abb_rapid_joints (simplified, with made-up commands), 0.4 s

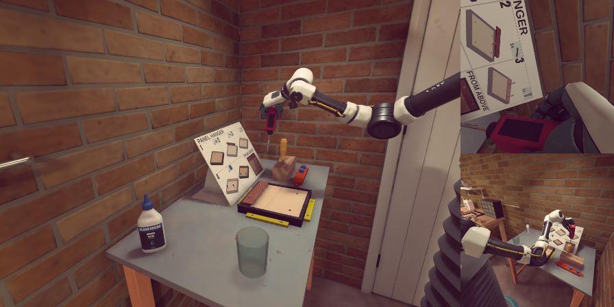R joints 28 44 86 5 -71 -10, 515 -635 304, -2 -65 -76, 99 -14 10, 37, tips 14 18 125, 21 70 126, 4 70 125, -12 70 122, -27 70 109. Torso joints 434. Base. Camera 578 384 448, 12 -95 -30, -99 -12 -4
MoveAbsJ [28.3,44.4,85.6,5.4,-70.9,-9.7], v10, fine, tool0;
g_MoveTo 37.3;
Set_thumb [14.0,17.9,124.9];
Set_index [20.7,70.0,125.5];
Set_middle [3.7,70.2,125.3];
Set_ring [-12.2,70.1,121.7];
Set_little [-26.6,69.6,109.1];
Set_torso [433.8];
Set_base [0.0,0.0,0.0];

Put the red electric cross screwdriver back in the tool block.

MoveAbsJ [23.8,55.8,81.0,17.2,-74.3,-4.8], v300, fine, tool0;
g_MoveTo 22.0;
Set_thumb [13.1,34.8,121.9];
Set_index [20.7,61.7,123.6];
Set_middle [3.8,65.8,124.0];
Set_ring [-12.0,68.2,121.3];
Set_little [-26.0,68.8,109.0];
Set_base [-0.2,-0.1,0.0];
